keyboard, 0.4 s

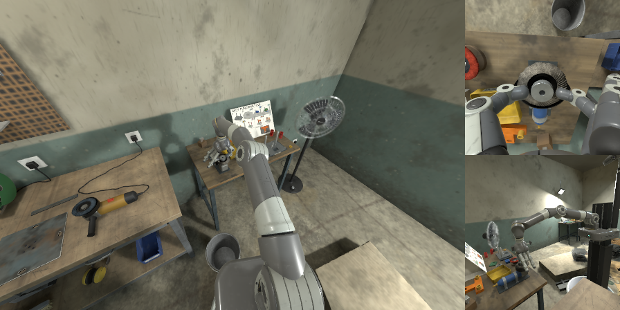R -69 757 790, 0 100 0, -87 0 -49, 47, tips 0 -36 157, 30 119 162, 0 34 160, -30 124 157. Base. Head -8 43. Camera 876, 0 68 74, 100 0 0

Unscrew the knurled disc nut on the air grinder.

> r1 s1 e44 index 0 3 -2
